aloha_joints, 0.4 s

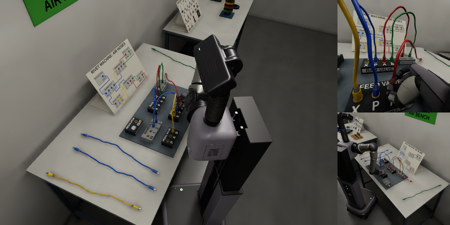R joints 26 124 48 128 98 -66 -135, 105 -418 64, 61 23 -76, 41 -91 5, 2, tips 16 29 91, 15 49 92, 5 38 53, -9 36 47. Torso joints 825. Base. Camera 296 542 1118, -9 -65 -76, -99 9 4
[0.449, 2.156, 0.843, 2.241, 1.707, -1.153, -2.361, 0.03, 0.016, 0.029, 0.091, 0.015, 0.049, 0.092, 0.005, 0.038, 0.053, -0.009, 0.036, 0.047, 0.825, 0.000, 0.000, 0.000]

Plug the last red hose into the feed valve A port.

[0.461, 2.134, 0.834, 2.226, 1.714, -1.151, -2.359, 0.00, 0.019, 0.055, 0.070, 0.022, 0.024, 0.071, 0.005, 0.038, 0.053, -0.009, 0.036, 0.047, 0.825, 0.000, 0.000, 0.000]
